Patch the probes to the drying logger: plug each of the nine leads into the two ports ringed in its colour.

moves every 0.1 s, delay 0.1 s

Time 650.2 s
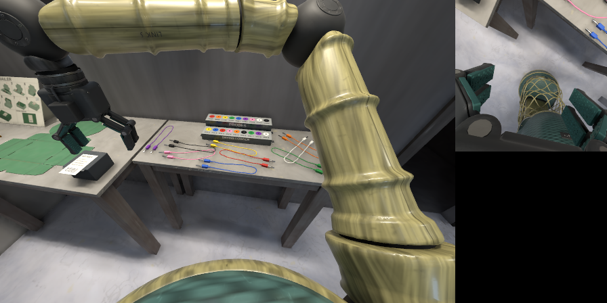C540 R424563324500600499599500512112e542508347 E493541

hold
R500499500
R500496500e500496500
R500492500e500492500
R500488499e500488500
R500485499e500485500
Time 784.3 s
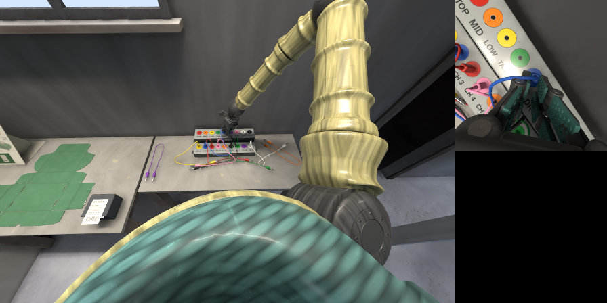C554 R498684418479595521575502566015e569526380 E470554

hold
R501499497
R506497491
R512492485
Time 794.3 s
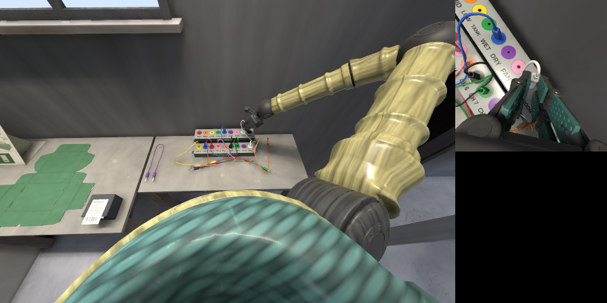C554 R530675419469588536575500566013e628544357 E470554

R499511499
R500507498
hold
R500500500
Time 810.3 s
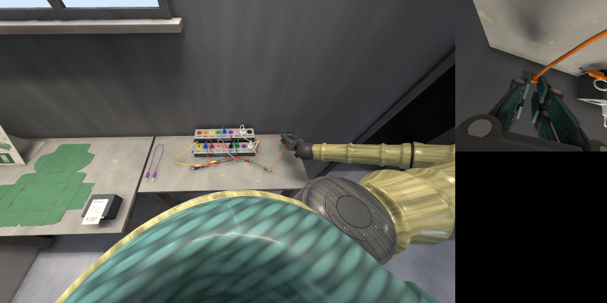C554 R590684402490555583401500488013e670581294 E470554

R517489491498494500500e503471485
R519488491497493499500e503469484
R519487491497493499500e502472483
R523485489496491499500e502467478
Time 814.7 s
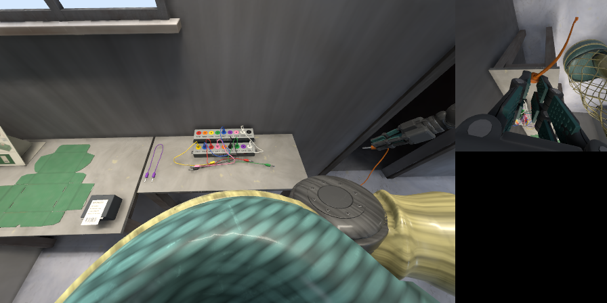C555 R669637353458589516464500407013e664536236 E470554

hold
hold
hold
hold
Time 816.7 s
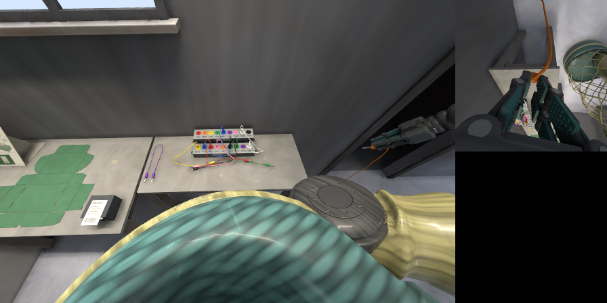C555 R667637353458589516464500407013e662535234 E470554

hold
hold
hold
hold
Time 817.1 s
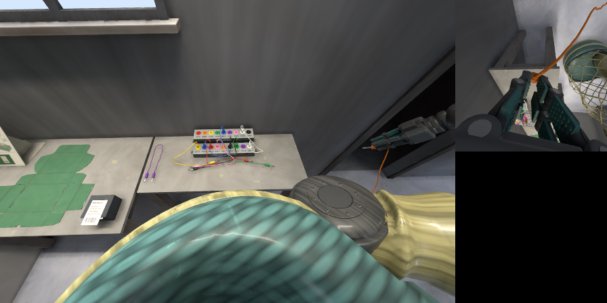C555 R668637353458589516464500407013e663535235 E470554

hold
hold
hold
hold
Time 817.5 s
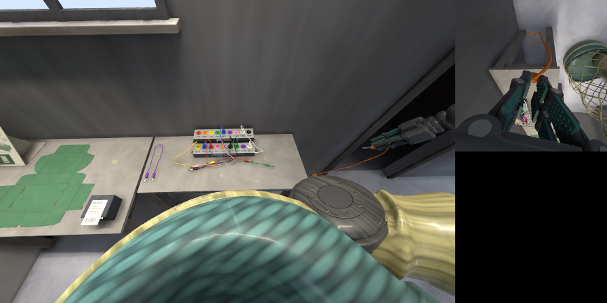C555 R668637353458589516464500407013e663536235 E470554

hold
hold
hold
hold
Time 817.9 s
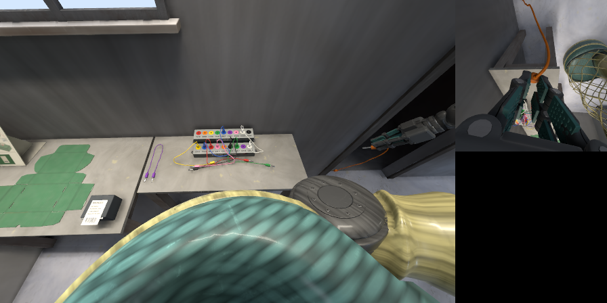C555 R668637353458589516464500407013e663536235 E470554

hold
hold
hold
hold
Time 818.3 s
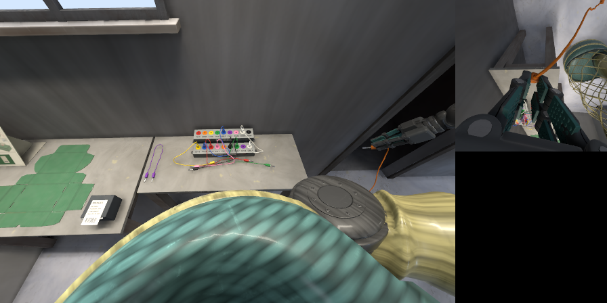C555 R668637353458589516464500407013e663536235 E470554

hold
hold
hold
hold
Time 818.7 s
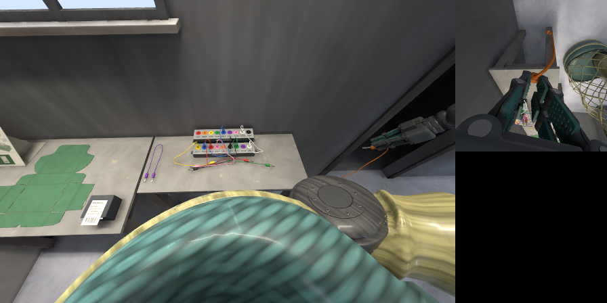C555 R668637353458589516464500407013e663535235 E470554

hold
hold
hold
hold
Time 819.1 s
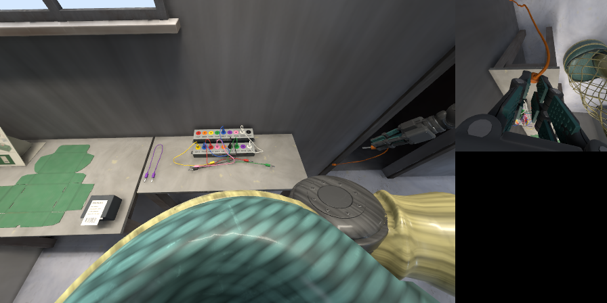C555 R668637353458589516464500407013e662535235 E470554

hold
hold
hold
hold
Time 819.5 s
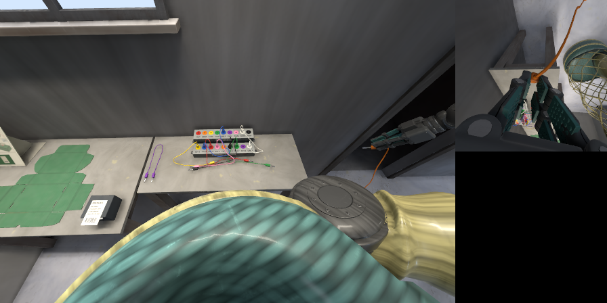C555 R667637353458589516464500407013e662535235 E470554

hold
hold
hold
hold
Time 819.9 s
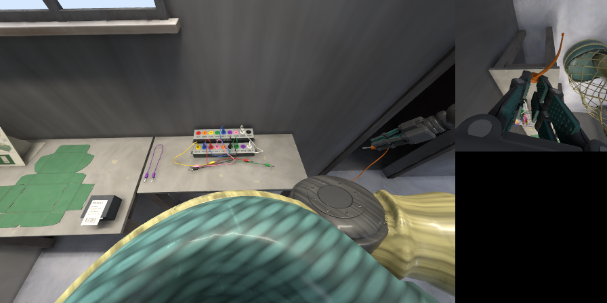C555 R668637353458589516464500407013e663535235 E470554

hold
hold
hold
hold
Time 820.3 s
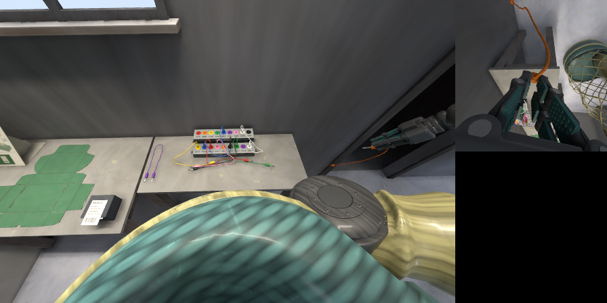C555 R668637353458589516464500407013e663535235 E470554

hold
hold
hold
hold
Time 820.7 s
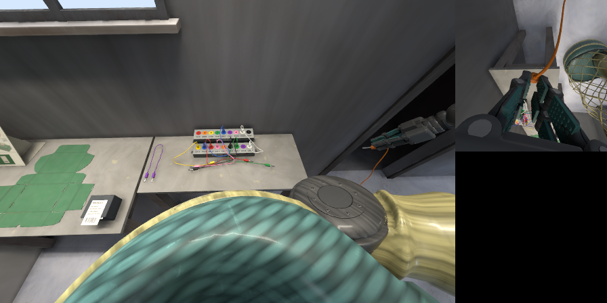C555 R668637353458589516464500407013e663536235 E470554

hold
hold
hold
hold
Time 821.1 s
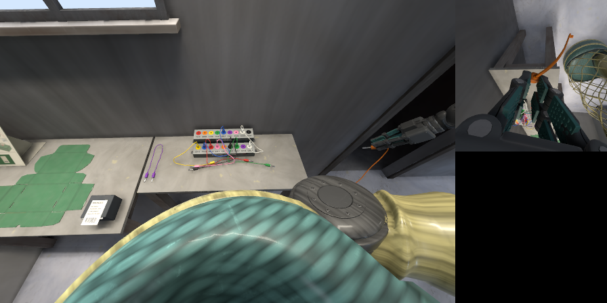C555 R668637353458589516464500407013e663536235 E470554

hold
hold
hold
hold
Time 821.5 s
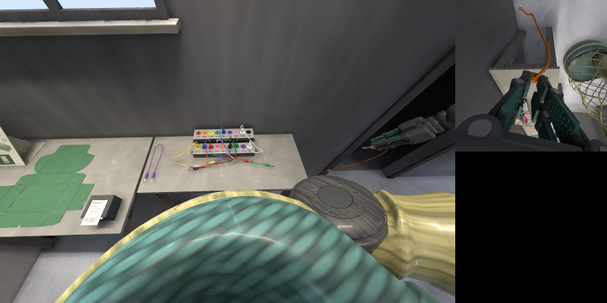C555 R668637353458589516464500407013e663535235 E470554

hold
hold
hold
R482499503499497498500
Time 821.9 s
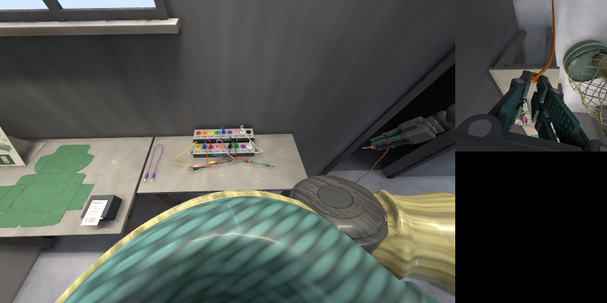C555 R668637353458589516464500407013e663535235 E470554

R465497507499493496500e501493517
R453497509499490495500e500489522
R447496509499489495500e500490524
R444496508499489495500e501492526
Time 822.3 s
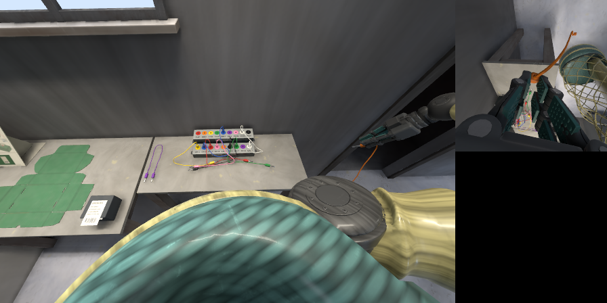C555 R652636355462592510474500403013e661531238 E470554

R445497506499489495500e501494528
R445498506499489495500e502496530
R445499507499488495500e502498532
R447499506500489495500e501498533
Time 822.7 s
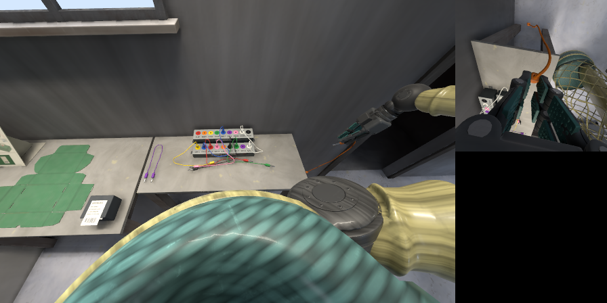C555 R629635359468595503491500400013e660525248 E470554

R447501506500489495500e501499534
R448501506500489495500e501501536
R448503506500489496500e501504537
R449504506501489496500e500506538
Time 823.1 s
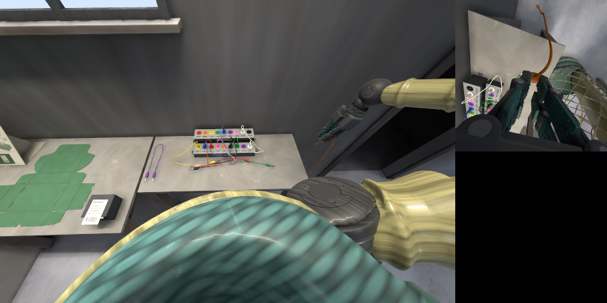C554 R608635362477597498508500400013e662522263 E470554

R450504507501488495500e500508540
R450505508501488495500e499512544
R448504507501489495500e499517546
R446503506502489495500e499523548
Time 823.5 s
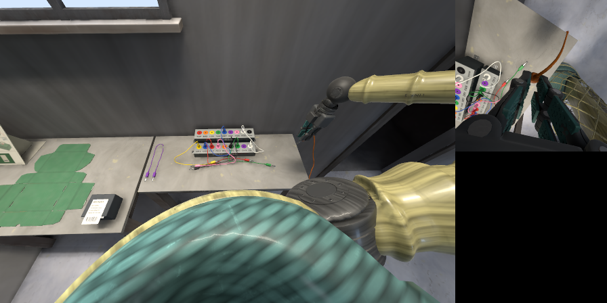C554 R586637366485599496525500403013e662525281 E470554

R445503505502489495500e498529551
R445504503502489495500e497538553
R446505502502489496500e494545553
R448506502503489496500e492551552
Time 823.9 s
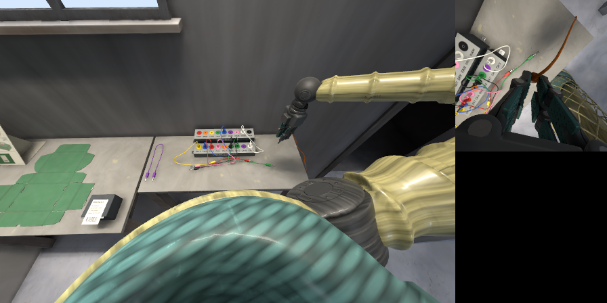C554 R562639368493600496541499409013e661538304 E470554

R453506501503491496500e488556550
R456506499502492497500
R457506497502492497500
R456506495502491496500
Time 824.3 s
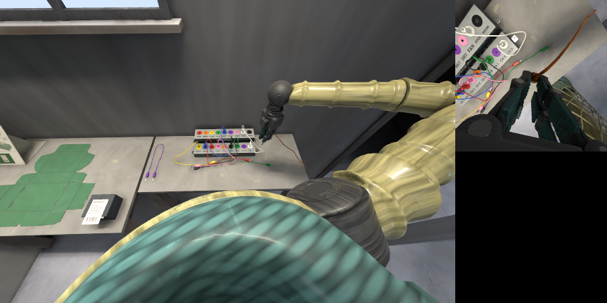C554 R543642368499600499553500415013e656563326 E470554

R453507493503491496500e465562547
R451508492503491496500e459553547
R446508489504489496500e447550551
R446509489504489496500e444548547
